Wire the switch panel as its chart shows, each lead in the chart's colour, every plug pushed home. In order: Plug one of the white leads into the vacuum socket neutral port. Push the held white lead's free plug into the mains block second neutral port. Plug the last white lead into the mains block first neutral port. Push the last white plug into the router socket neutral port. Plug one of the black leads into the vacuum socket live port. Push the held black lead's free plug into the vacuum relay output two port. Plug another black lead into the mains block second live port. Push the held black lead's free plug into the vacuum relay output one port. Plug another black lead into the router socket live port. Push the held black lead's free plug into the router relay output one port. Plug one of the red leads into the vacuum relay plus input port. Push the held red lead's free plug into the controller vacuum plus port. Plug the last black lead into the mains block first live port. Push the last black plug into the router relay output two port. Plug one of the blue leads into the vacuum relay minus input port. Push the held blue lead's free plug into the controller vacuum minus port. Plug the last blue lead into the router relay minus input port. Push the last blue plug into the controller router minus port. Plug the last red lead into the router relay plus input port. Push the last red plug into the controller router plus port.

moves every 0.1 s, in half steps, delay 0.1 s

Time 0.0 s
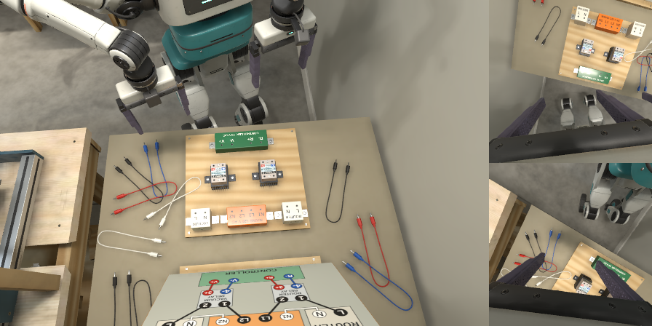C565 R441686368500600500590500543128e376601400 L521665389500600500410500456128e568616445

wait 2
R499498498
R496496498499502498500
R495492497499504498500
R492490497499504498500
R489486494497504497500e489496515
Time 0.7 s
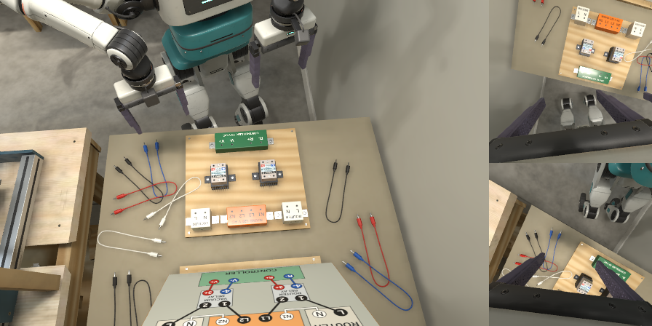C565 R440685367501600499591500542128e374601401 L521665389500600500410500456128e568616445

R486484493496506495500e486494520
R486482493496508495500e483498520
R483480493496508495500e481500521
R481478493496508495500e478500524
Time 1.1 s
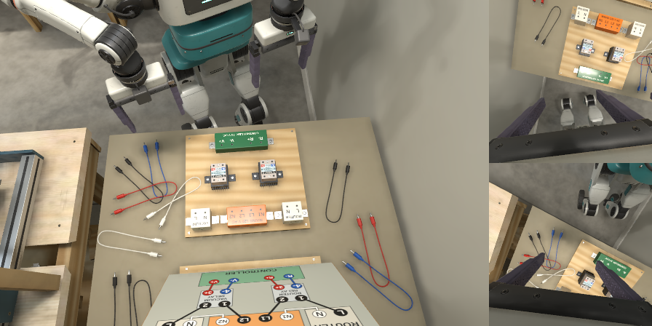C565 R437682366504600497593497537128e370601405 L521665389500600500410500456128e568616445

R481476493495510494500e475502527
R479474494493512492500e472506529
R479472494495510491500e471508531
R478472496495510491500e471510531
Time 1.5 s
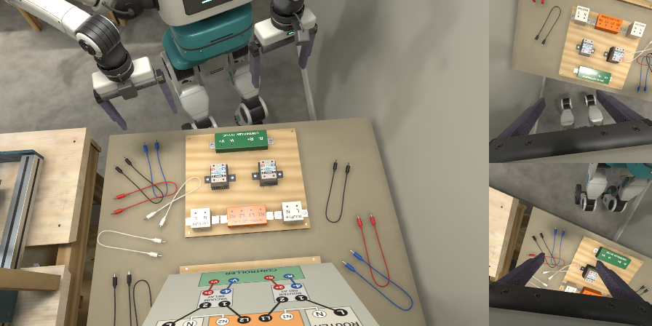C565 R433676364509599492595494530128e364602412 L521665389500600500410500456128e568616445

R478472496496512490500e471512533
R480472499495512488500e469516535
R482472500494510487500e468520533
R481472503495510485500e467524532
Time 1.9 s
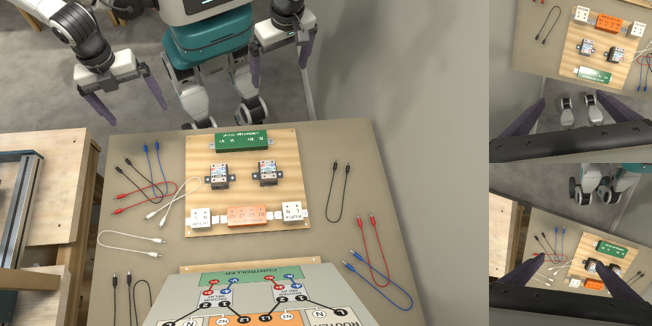C565 R429670364517598487596486523128e356606419 L521665389500600500410500456128e568616445

R483474502497510484500e468528530
R485476505497508484500e470532529
R490476506497506484500e470536526
R492474507497506481500e473538524
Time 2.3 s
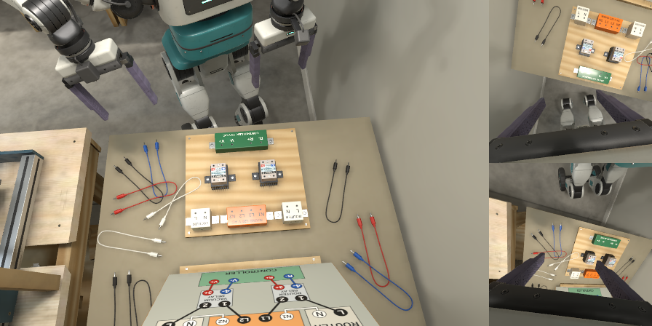C565 R425664364529594483595474517128e349613425 L521665389500600500410500456128e568616445

R497476508497504481500e473542521
R499476511497502481500e476544515
R502478511499500480500e478546511
R508478512499498480500e481548506
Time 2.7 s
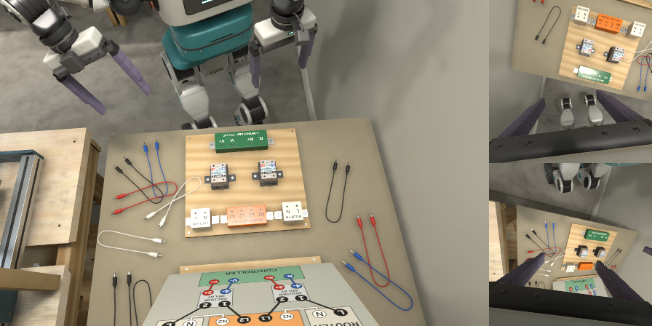C565 R425659366540589480591462515128e345621428 L521665389500600500410500456128e568616445

R510476512497496481500e484548500
R515476514497494481500e488548495
R519476516497492481500e491548489
R522476516496492483500e494546487
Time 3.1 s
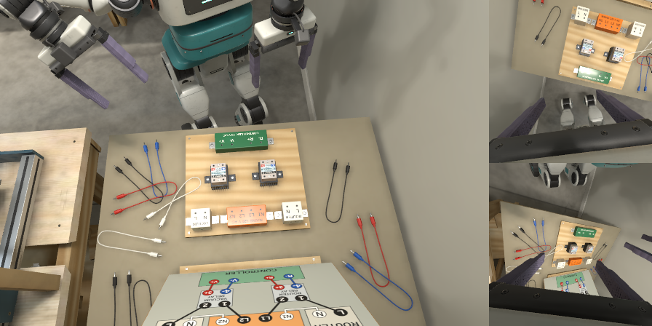C565 R427654369554582480584449519128e341631429 L521665389500600500410500456128e568616445

R523474517497490484500e497542481
R525472520495488485500e500540476
R527472522494486487500e503534473
R528472523494486490500e505526472
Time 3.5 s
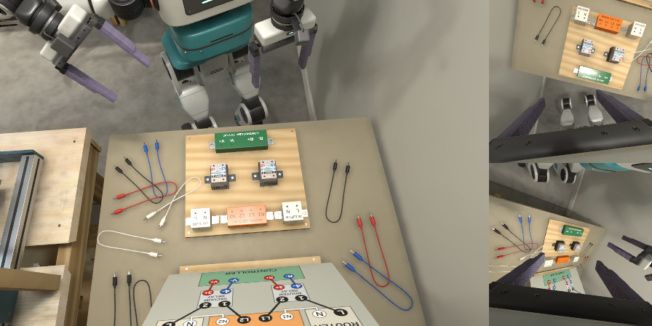C565 R432648373566573482575439526128e340641425 L521665389500600500410500456128e568616445

R529472525495484491500e508520467
R528472526493484492500e510518465
R527472525492484494500e510512465
R526472527490484495500e511506467
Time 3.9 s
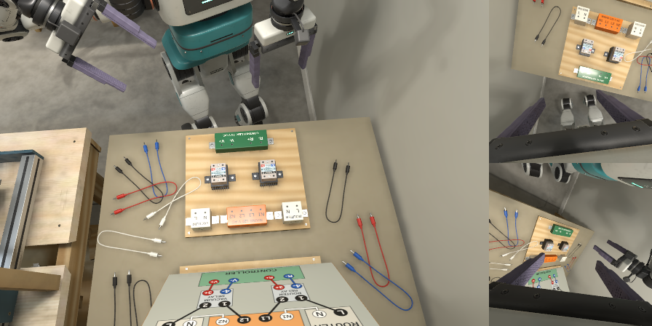C565 R438642378572568486567436538128e342646419 L521665389500600500410500456128e568616445

R525472529492484497500e510500472
R523474530490486498500e512496474
R521476530489486499500
R522478529489486502500
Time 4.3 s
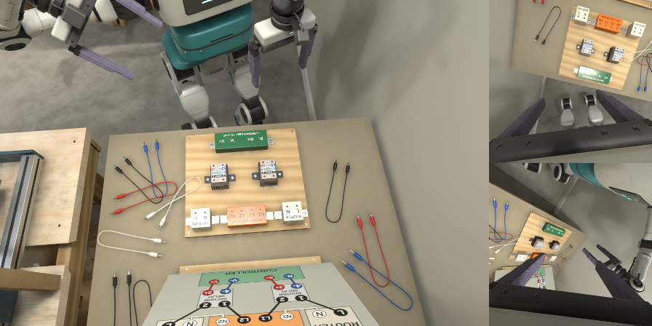C565 R443636384575565490560438550128e345646412 L521665389500600500410500456128e568616445

R527486522492488507500e524480461
R537504503496494517500e535468449
R545528482500500524500e536448456
R548542467502506530500e544436456
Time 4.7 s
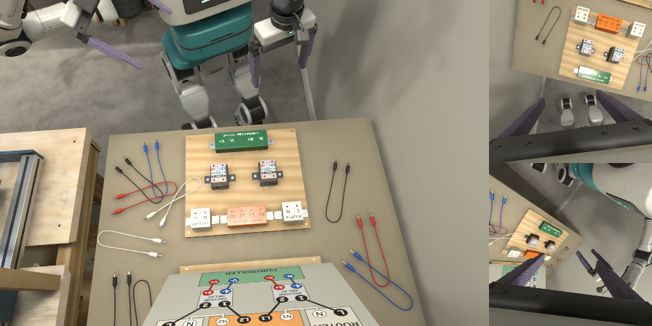C565 R450634388570571492561446558128e352639401 L521665389500600500410500456128e568616445

R545548461501508531500e549442455
R542552463499510530500e553450457
R536548466497510527500e549460462
R531544468495510525500e549462468
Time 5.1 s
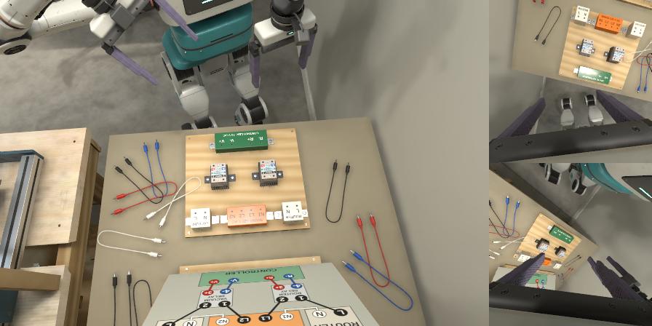C565 R459644381554584490574459554128e361629394 L521665389500600500410500456128e568616445

R526542469494510524500e549464474
R523538472493510522500e547468478
R520534475491508521500e544472480
R517532477492508518500e541472486
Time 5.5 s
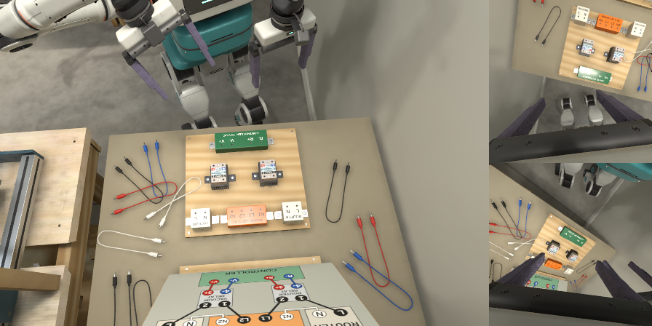C565 R466654374534592482584478549128e375620387 L521665389500600500410500456128e568616445

R514528480492508515500
R511522482491506514500
R510520484492504512500
R508516485494504511500
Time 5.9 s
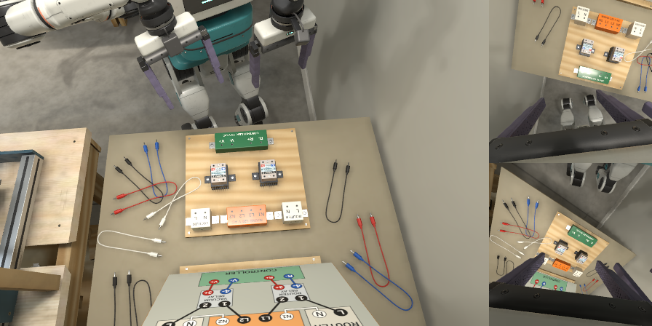C565 R469659370523594475588490546128e381616385 L521665389500600500410500456128e568616445

R505512488494504508500e520484499
R503510492495502507500
R502506496495502504500
R502504496
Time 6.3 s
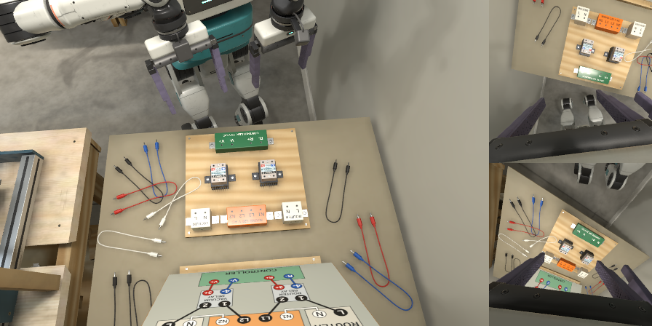C565 R470662367516594470590499544128e386613384 L521665389500600500410500456128e568616445

hold
hold
hold
B500500498
B501500490
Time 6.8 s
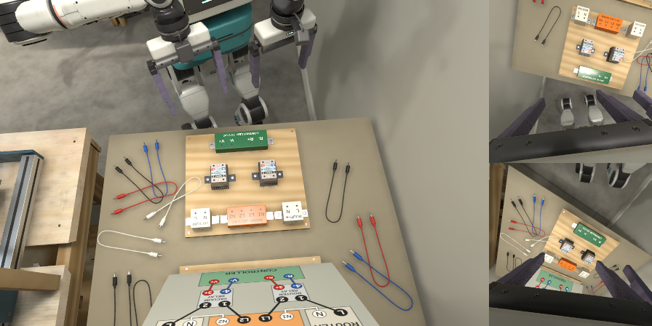C565 R470662367515594469590500543128e386613384 L521665389500600500410500456128e568616445

B502500478
R497500500 B504500466
L497500500 B505500455
R497500500 B506500445
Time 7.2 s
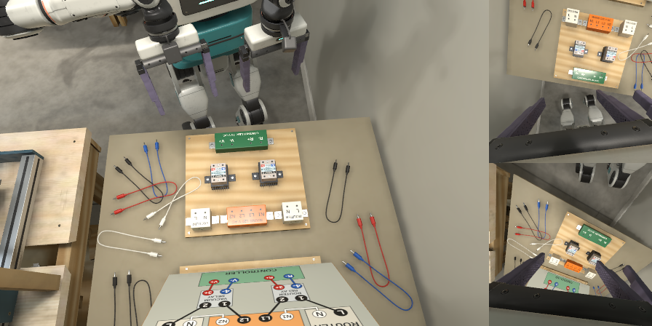C565 R461662366513594468593500536128e380613388 L514665384500600500407500463128e566616438

L499500498 B507499437
L499500498 B508499430
B508499426
B508500424
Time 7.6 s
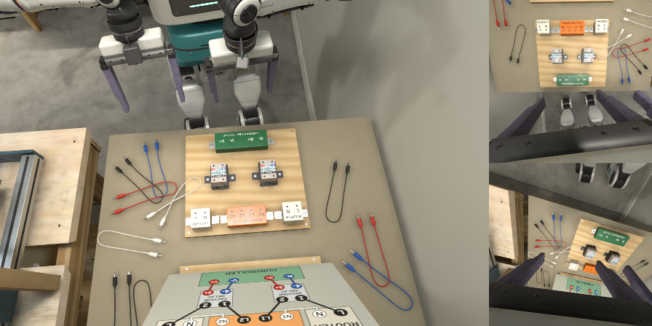C565 R436663366505594466599499514128e360613407 L491665372500600500401500485128e553616410

B508500424
R500500500 B508500425
B507499428
B507499434
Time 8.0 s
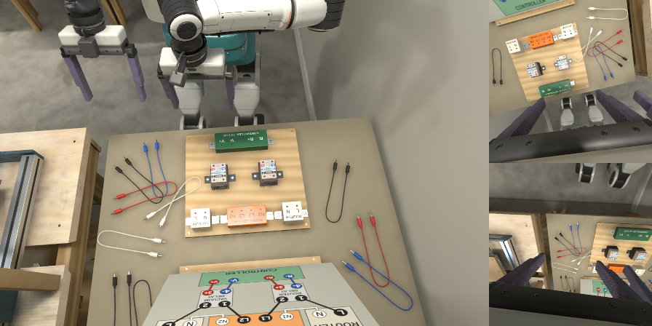C565 R414663371499594466600499494128e350613424 L469665366500600500400500506128e540616393

B506499442
R500500500501500502500 B505500451
R502500499 B504500462
B503500473
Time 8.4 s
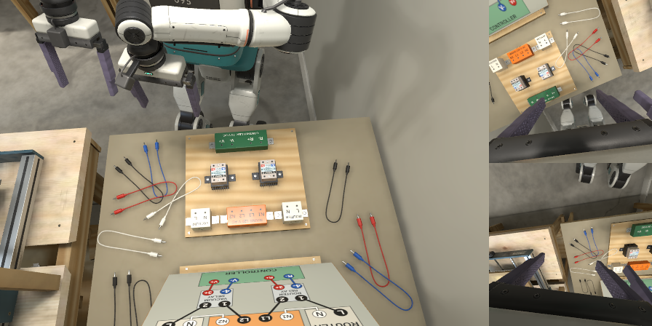C565 R396663378493594467597500478128e342613443 L450665364500600500403500522128e523616379

B502500485
R503500500 L503500500 B501500498
B503500511
B506500524
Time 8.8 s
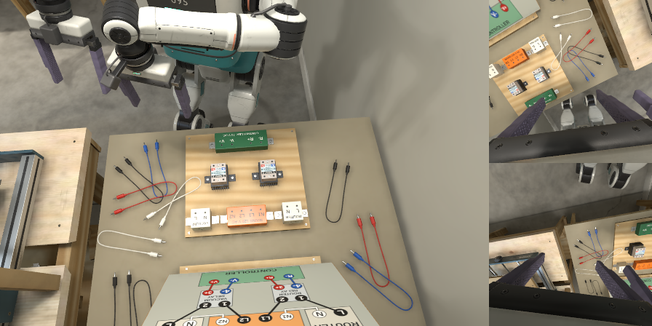C565 R393663380491594467597500474128e341613448 L447665364500600500403500525128e518616375

R500500497 B510500537
B514501549
L503500497 B517501558
R503500497 B519501565
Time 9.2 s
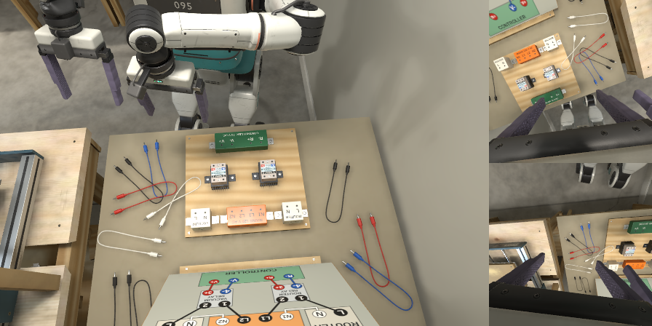C565 R407662364496594466599500489128e345613423 L462665357500600500401500511128e532616378

B520501571
L501500502 B521502575
B521502575
B520501573
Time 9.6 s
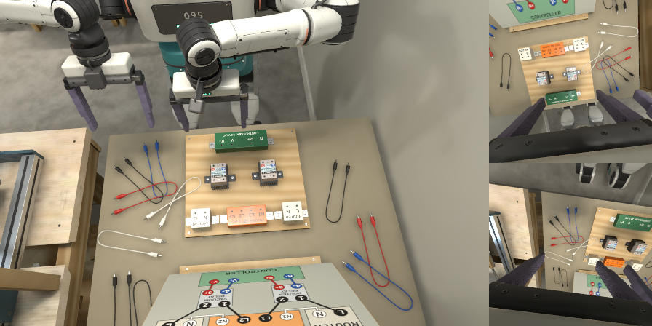C565 R428662347503594466600500508128e354613397 L484665350500600500400500491128e545616384

B519501569
B517501562
L500500500 B515501553
B512501542
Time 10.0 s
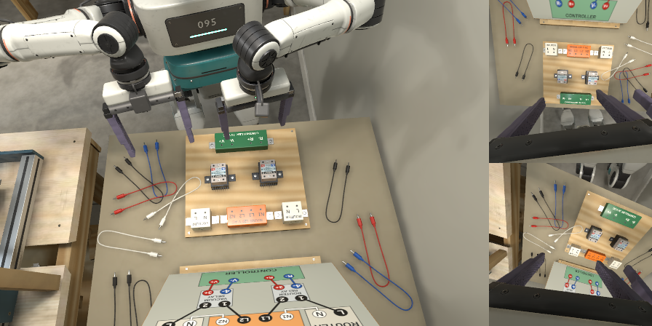C565 R453662334509594467596500528128e371613367 L507665349500600500404500472128e561616395

R498500501 L497500500 B509500531
B505500518
R496500501 L497500500
hold
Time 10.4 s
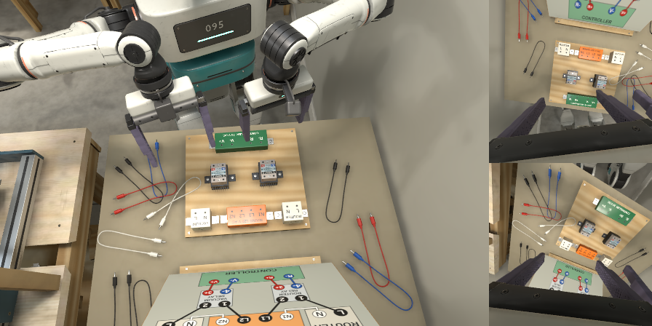C565 R463663331512594468593500536128e381613355 L516665349500600500407500464128e567616401

hold
hold
L500500500
hold
hold
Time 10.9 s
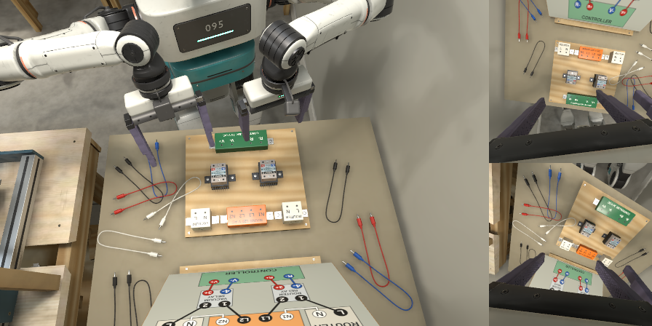C565 R462662331512594468593500536128e380613355 L515665349500600500407500464128e567616401

hold
R500502500503514495460
R497504500505532490460
R496508498509548486460
R496510498511560482500
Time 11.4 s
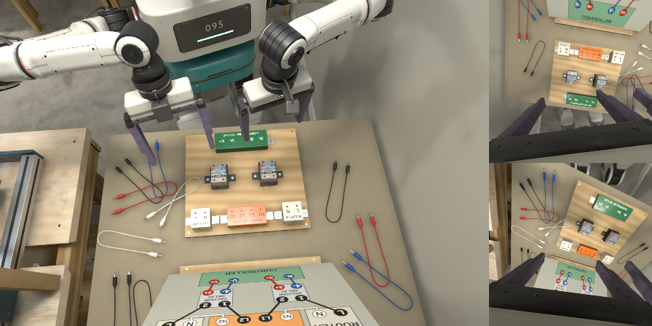C565 R462663331512594469598495520127e380613355 L515665349500600500407500464128e567616401

R496510498514568480460e500496503
R494510500514572480460e500492506
R497510500513572481460
R497512500513572481460
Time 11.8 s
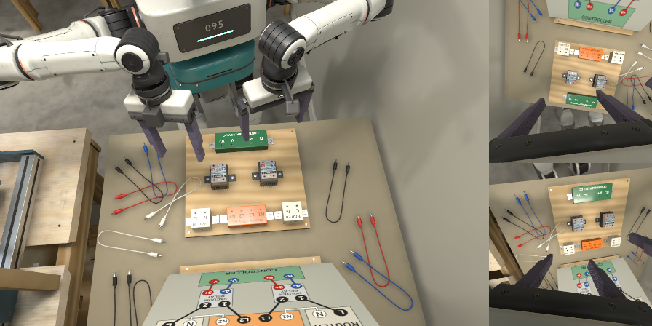C565 R461665331510596472595482475084e380612355 L515665349500600500407500464128e567616401

R496510498514574483462
R493510498512574484500e501494504
R494512500511574485500e500492506
R494510500511574485500e500494503
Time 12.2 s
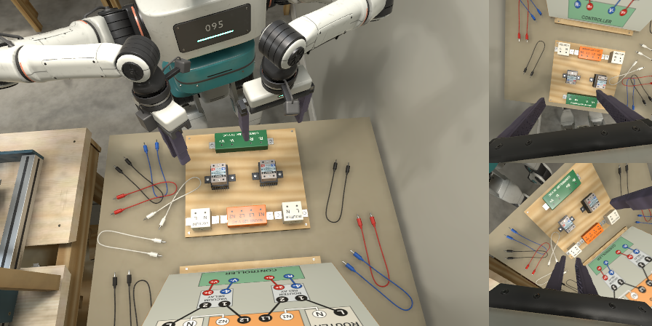C565 R460667330509597477564477427024e381612356 L515665349500600500407500464128e567616401

R496510498511574485500e500494503
R496510498511574485500e500496503
R497510500511574485500e500496503
R497510500511574488500e503494503
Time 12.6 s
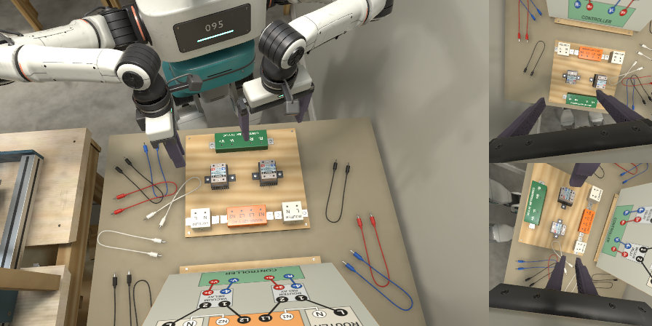C565 R459670330507598481512480403024e381611356 L515665349500600500407500464128e567616401

R494510500509576489500e503494503
R496510498509576489500e503494503
R496510498509576489500e503492503
R494512500511576491500e503492503
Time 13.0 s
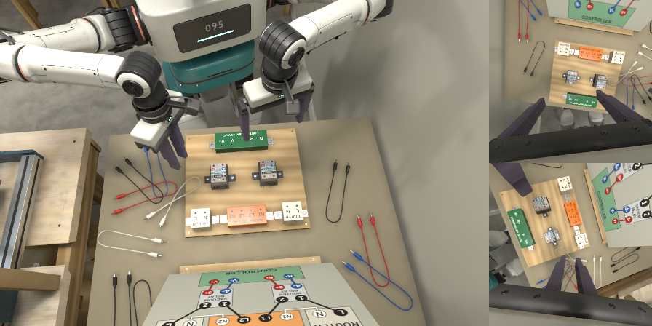C565 R458672330506599485450490414024e381609357 L515665349500600500407500464128e567616401

R494510500509574492500
R496510498508574493500
R496512498508576493500
R494514500509576495500
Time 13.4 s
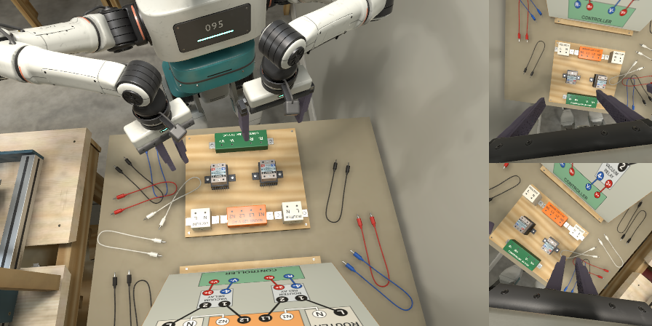C565 R457675330504599489411499455024e382608357 L515665349500600500407500464128e567616400

R494522500509576495500e507490505
R496530498507576496500
R497540500507576496500
R496552498506576498500
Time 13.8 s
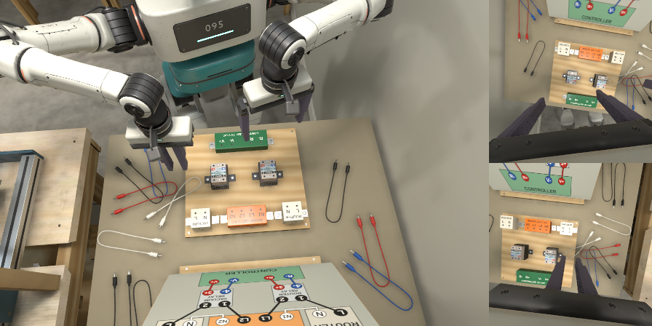C565 R456679330502600493400503504024e383606358 L515665349500600500407500464128e567616401

R494564500506576498500e503522482
R494570500506576498500e499538474
R494572500506574500500e502540475
R496570498506566500500e503540476
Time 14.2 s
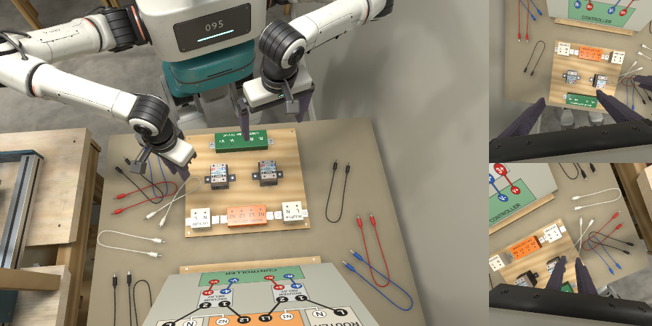C565 R455692329501600497419503558024e384611354 L515665349500600500407500464128e567616401

R497554500503552500500e501536480
R497538500503536500500e499524487
R500520500500518500500
R500506500500506500500
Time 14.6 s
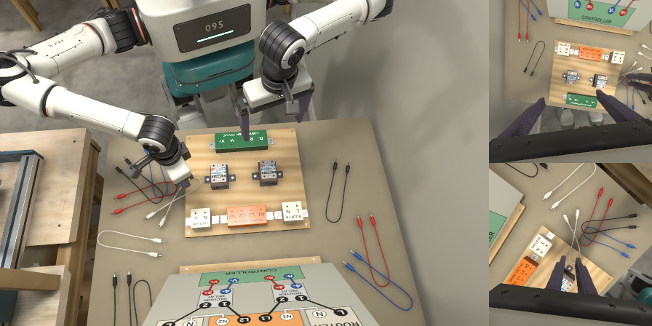C565 R454705329500600500448500585024e385618350 L515665349500600500407500464128e567616401

hold
hold
R499520498500502500493
R496540498500506500500
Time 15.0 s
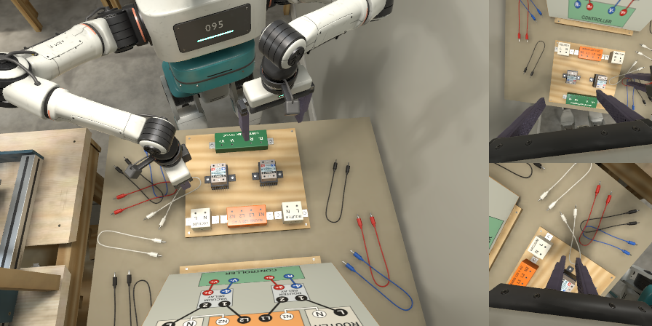C565 R454706329500600500450500587024e385619349 L515665349500600500407500464128e567616401

R495556497500508500500
R493560495500510500500e499532487
R495558497500510500500e495540485
R495552497499508498500e496534490
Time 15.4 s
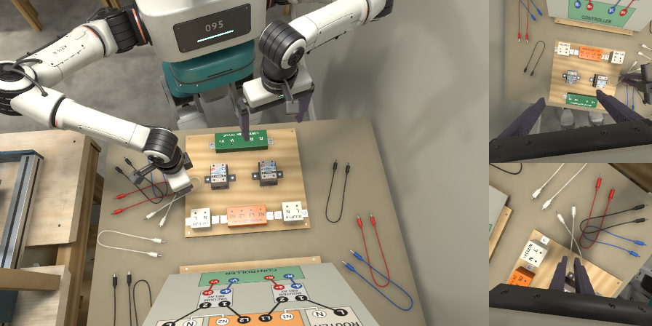C565 R453718329500600501456499590017e385626346 L515665349500600500407500464128e567616401

R497542497e499522493
R499534498
R500524500
R498518501
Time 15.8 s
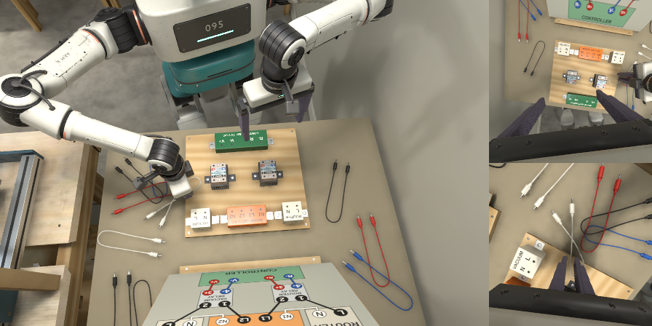C565 R453727328500600500459500591017e386630345 L515665349500600500407500464128e567616401

R500512500
R500508500
R500504500
R500504500500500500483
